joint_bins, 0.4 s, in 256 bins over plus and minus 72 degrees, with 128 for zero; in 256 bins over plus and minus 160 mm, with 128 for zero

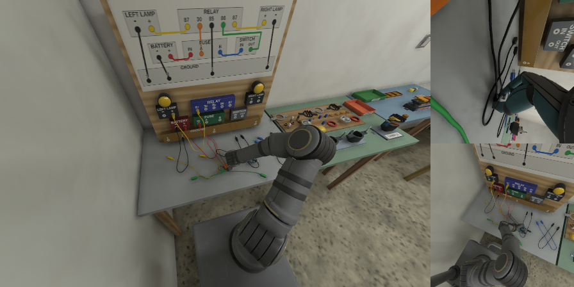R joints 58 45 53 130 60 -72 -97, 416 -183 13, -24 -65 -72, 94 -34 0, 2, tips 12 28 105, 13 48 106, 6 37 55. Torso joints 519. Base. Head -15 48. Camera 16 138 669, 65 -17 -74, -26 -97 0

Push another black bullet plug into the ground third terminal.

139 110 140 134 133 143 118 2 128 128 128 128 128 128 128 128 127 128 128 128 128 128 128
